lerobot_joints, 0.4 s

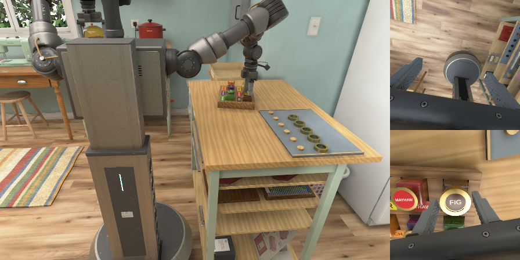R joints -10 121 -15 112 -54 19 22, 345 -593 929, 0 0 -100, -100 -7 0, 59. L joints 145 16 -133 83 -77 54 142, 535 236 1181, 0 0 -100, 0 -100 0, 110. Torso joints 663. Base. Camera -893 -234 1390, 87 -5 -49, -6 -100 1
{"right_j1.pos": -10.2, "right_j2.pos": 121.2, "right_j3.pos": -15.3, "right_j4.pos": 111.7, "right_j5.pos": -54.2, "right_j6.pos": 19.1, "right_j7.pos": 22.5, "right_grip.pos": 54, "left_j1.pos": 145.0, "left_j2.pos": 15.6, "left_j3.pos": -133.2, "left_j4.pos": 82.6, "left_j5.pos": -77.2, "left_j6.pos": 54.3, "left_j7.pos": 142.3, "left_grip.pos": 100, "t1.pos": 663.0, "forward.pos": 0.0, "left.pos": 0.0, "turn_left.pos": 0.0}

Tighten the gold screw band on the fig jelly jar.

{"right_j1.pos": -10.5, "right_j2.pos": 121.6, "right_j3.pos": -15.7, "right_j4.pos": 111.7, "right_j5.pos": -53.4, "right_j6.pos": 19.3, "right_j7.pos": 15.3, "right_grip.pos": 35, "left_j1.pos": 145.0, "left_j2.pos": 15.6, "left_j3.pos": -133.2, "left_j4.pos": 82.6, "left_j5.pos": -77.2, "left_j6.pos": 54.3, "left_j7.pos": 142.3, "left_grip.pos": 100, "t1.pos": 663.0, "forward.pos": 0.0, "left.pos": 0.1, "turn_left.pos": 0.0}
